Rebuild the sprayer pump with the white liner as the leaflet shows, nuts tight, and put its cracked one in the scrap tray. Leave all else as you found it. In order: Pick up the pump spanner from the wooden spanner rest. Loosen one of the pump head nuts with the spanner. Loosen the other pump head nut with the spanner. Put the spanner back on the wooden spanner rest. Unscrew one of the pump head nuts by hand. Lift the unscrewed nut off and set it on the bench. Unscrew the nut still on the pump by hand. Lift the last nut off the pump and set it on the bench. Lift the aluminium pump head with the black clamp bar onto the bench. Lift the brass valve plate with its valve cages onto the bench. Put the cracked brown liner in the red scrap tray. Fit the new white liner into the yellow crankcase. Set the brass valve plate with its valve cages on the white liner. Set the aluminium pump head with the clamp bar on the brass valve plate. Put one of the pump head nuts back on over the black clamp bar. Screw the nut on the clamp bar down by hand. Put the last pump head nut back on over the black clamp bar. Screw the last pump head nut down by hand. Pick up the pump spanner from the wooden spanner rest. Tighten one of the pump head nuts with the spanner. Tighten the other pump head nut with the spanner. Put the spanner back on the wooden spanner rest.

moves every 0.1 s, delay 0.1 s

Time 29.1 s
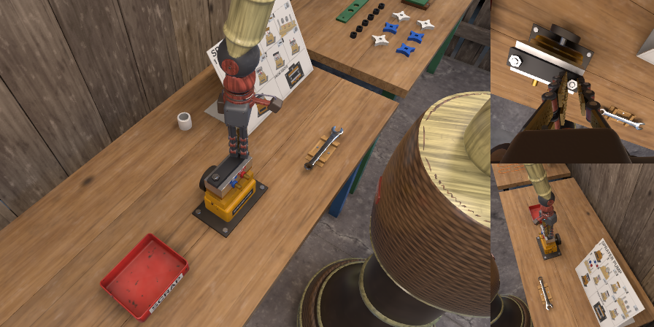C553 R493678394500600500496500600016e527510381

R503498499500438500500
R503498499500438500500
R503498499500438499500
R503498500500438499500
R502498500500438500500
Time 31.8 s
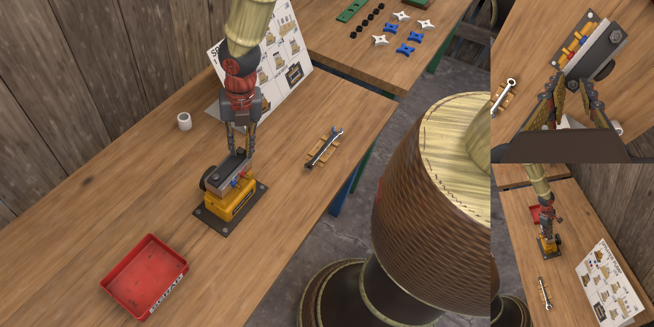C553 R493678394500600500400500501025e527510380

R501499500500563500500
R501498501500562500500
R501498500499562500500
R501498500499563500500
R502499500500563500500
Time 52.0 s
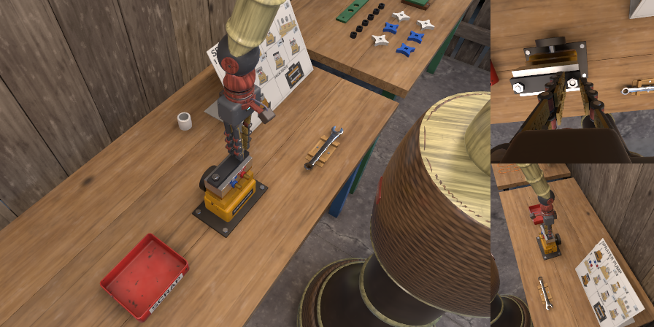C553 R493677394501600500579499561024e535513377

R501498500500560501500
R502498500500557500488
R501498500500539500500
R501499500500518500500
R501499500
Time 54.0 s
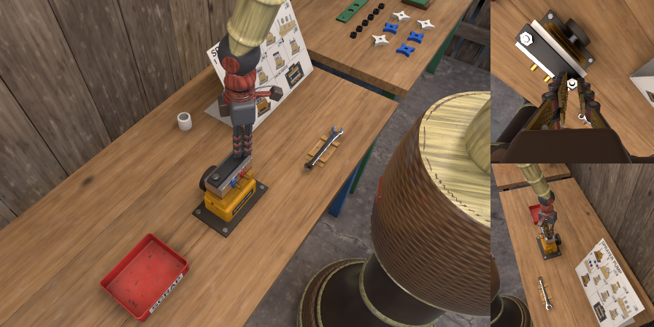C553 R493677394500600500470500595016e535513377

R501497498500441500500
R501497498500442500500
R501497498500442500500
R501497498500442500500
R501497498500442500500
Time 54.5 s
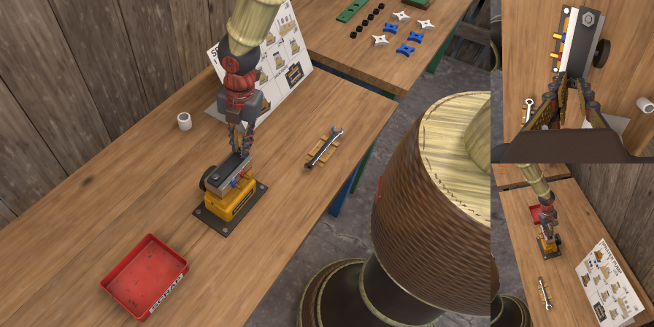C553 R493677394500600500403500525016e535513377

R502497498500445500500
R502498498499463500500
R502498498499483500500
R502495498
R502493498
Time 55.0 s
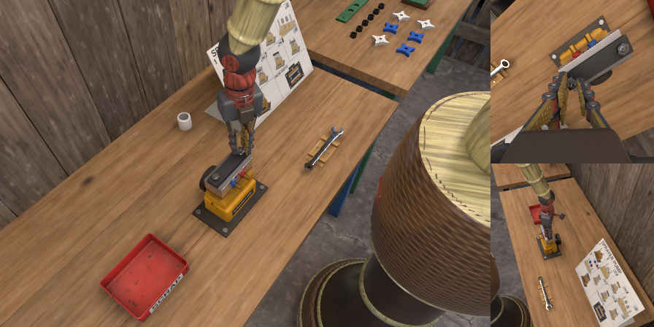C553 R493676394500600500407500463016e536512377

R502493498
hold
hold
hold
hold
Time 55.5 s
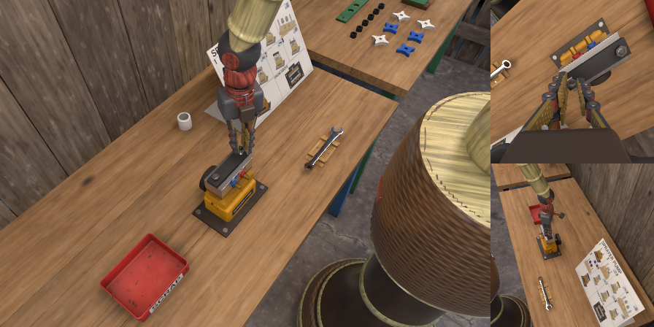C553 R493675394500600499407500463016e536511377

hold
R503493502500502500500
R505488504500506500500
R509489511500515500500
R514495518500526500500
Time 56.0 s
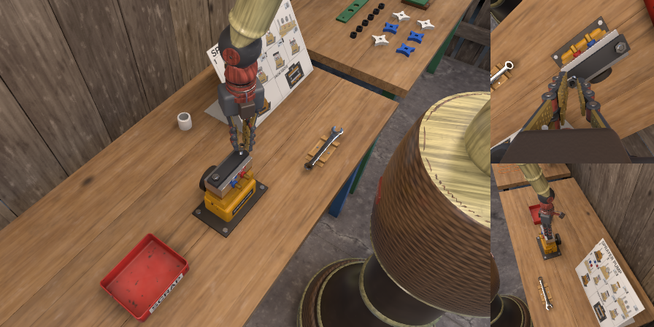C553 R494672395500600499405500468016e538510377

R519504525500538500500
R522511528500546500500
R520522523500551499500
R514532517500553499500
R510540512501555499500
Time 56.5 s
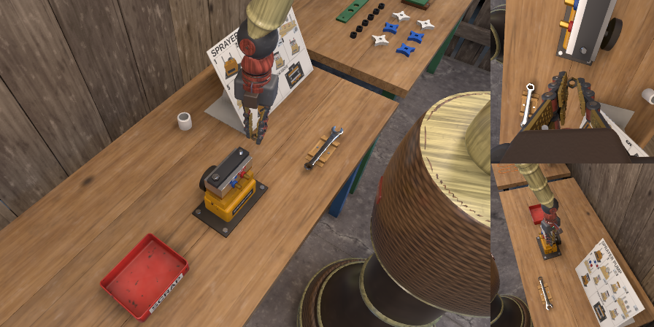C553 R503678406500600499408501539016e540512385

R509544510501558500500
R509544509501559501500
R510544509501559501500
R510543510501559500500
R510543510500557500500
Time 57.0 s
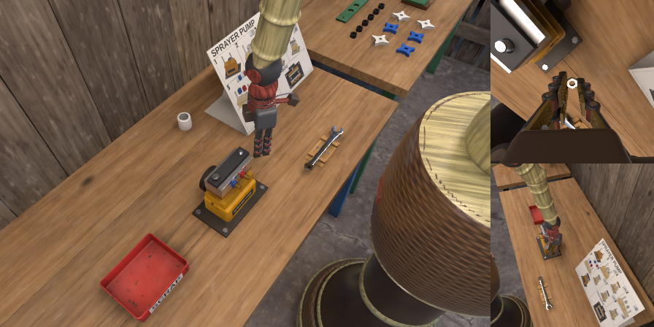C553 R507703412501600499494501600016e533534396

R508538508500551500500
R507532506501542500500
R505523504501529501500
R504517502501518501500
R502511501500509501500
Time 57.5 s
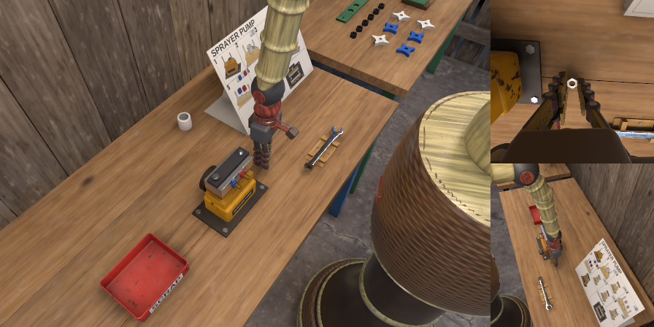C553 R510718415500600499553500585016e531546401

R501509500
R500504500500501500500
hold
R501500499
hold
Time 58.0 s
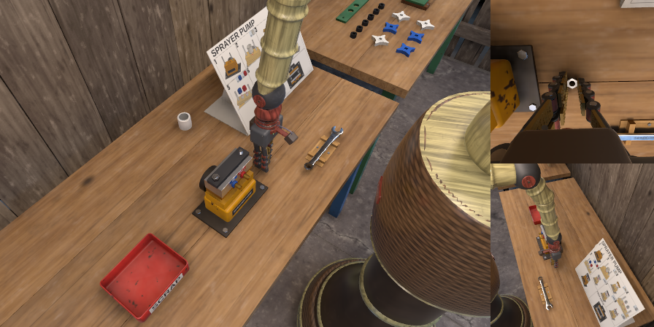C553 R510721416500600500558500582016e531550402

hold
R501500499500500500512
hold
hold
hold
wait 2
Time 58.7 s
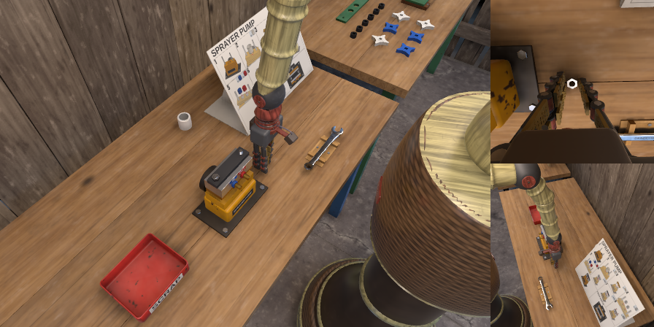C553 R510721416500600500558500582028e531550402

hold
hold
R500489498500501500497
R500477497500504500500
R497463496500515500500
R496455492500527500500
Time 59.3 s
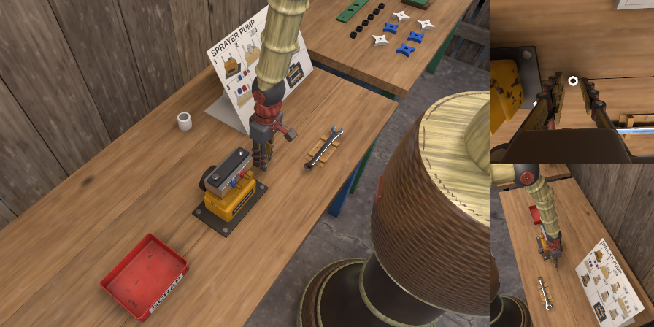C553 R510716415500600500561500579028e531547401

R492446489500540500500
R491440486500548499500
R489436485499552499500
R489437485499552499500
R489444486499548500500
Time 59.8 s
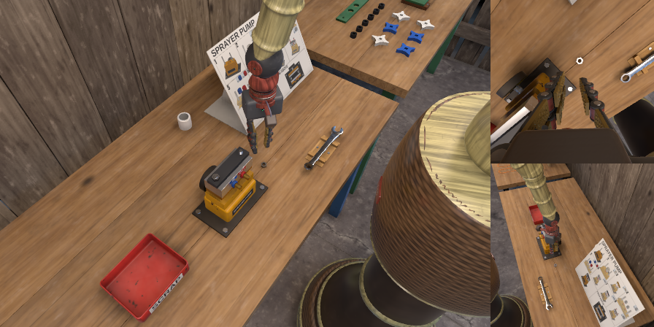C553 R505689409500600500599500517025e536524392

R490454485499542500500
R488470481499535500503
R483484476499531499500
R476495467499535499500
R469498460500542500500
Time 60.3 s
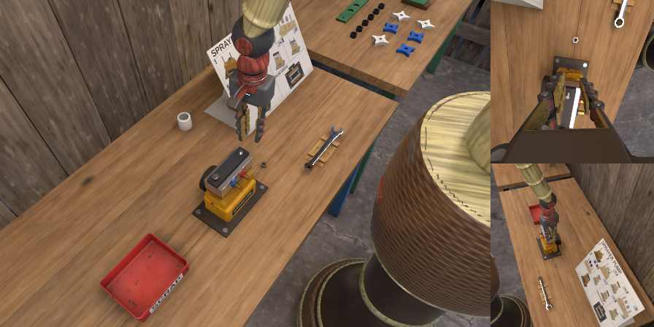C553 R499672400500600500588500453025e541509381

R465498453500547500503
R465497452500548500500
R470498457499543501500
R477499467499535501500
R486500479499524501500
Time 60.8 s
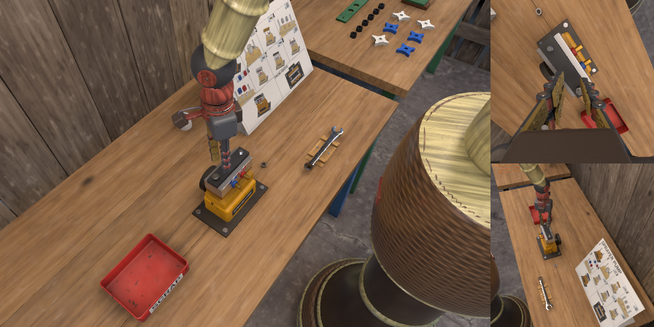C553 R482672378501600500531500405028e532511367

R492501489499514501500
R497502495499506501500
hold
hold
R502498501500500500500
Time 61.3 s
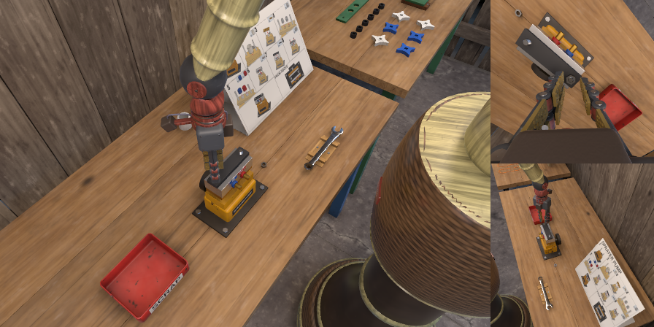C553 R478673373500600500514500401028e530513363

hold
hold
R501498501
hold
hold
R501498501
hold
R501498501
R501498501
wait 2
R502504501
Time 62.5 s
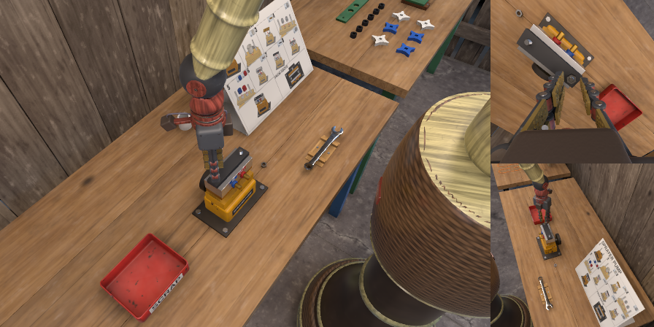C553 R478673374500600500514500401028e530513363

R503510502
R503513502
R502510501500500500484
R501505500
R501501500
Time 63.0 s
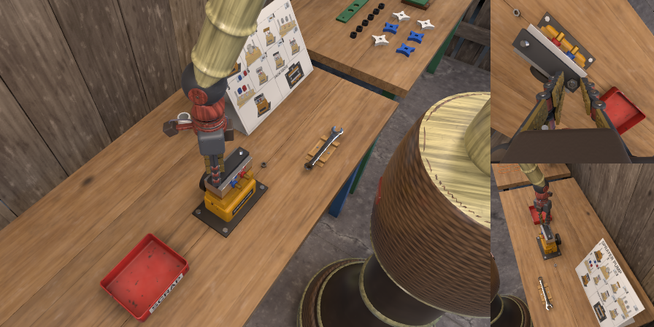C553 R479678374501600500514500401028e527516364

hold
hold
hold
hold
hold
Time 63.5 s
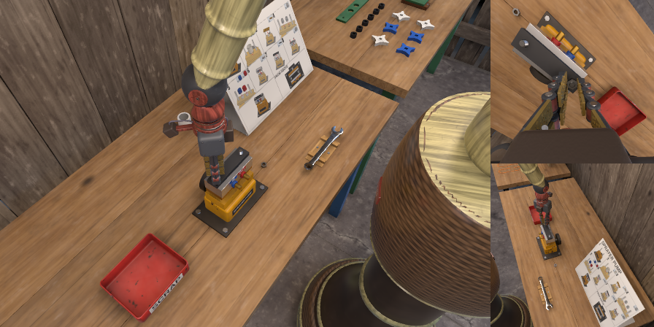C553 R478679374500600500514500401017e527517364

R502498500500496500493
R502498500500476500504
R502498500500453500500
R502498500500440500500
R502498500499437500500
R502498500499436500500
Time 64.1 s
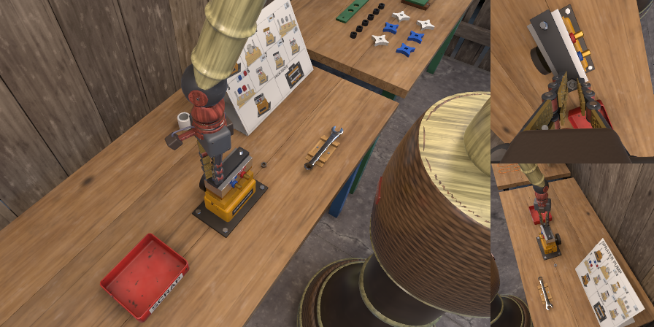C553 R478678374500600500561500421016e527517364

R502498500500436500500
R502498500500436500500
R502498500500437500500
R502498500499437500500
R502498500500436500500
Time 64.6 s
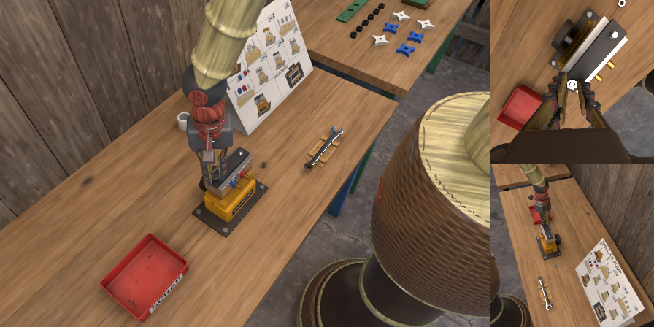C553 R478678374500600500596500529016e528516364

R503498500500436500500
R503498500500437500500
R503498500500437500500
R503498500500437499500
R503498500500437499500
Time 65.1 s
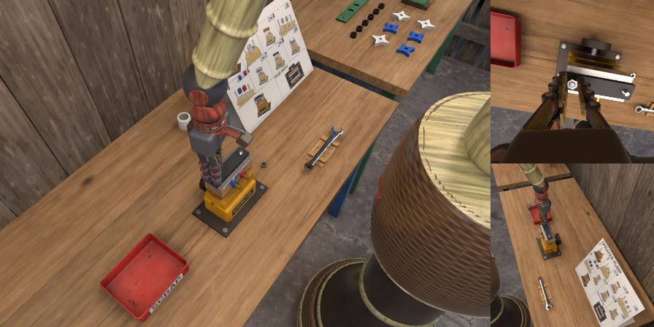C553 R478678374499600500518500598016e528516364

R503498500500437500500
R503498500500436500500
R503498501500436500500
R503498501500436500500
R502498501500437500500
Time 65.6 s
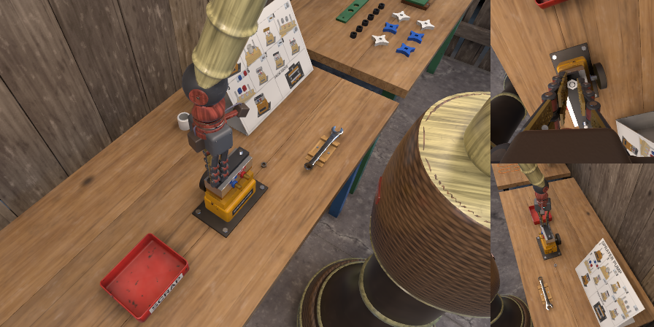C553 R478678374500600499428500569016e528516364

R502498501501437500500
R502498501501437500500
R502498501501437500500
R502498501500437500500
R502498501500436500500
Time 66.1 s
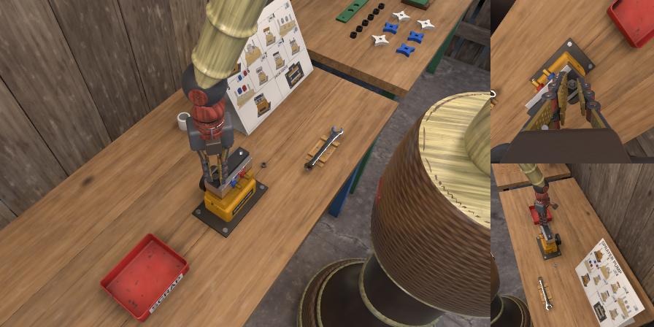C553 R478678374500600500405500469016e528517364

R502498501500440500510
R502498501500460500508
R502498501500482500500
hold
hold
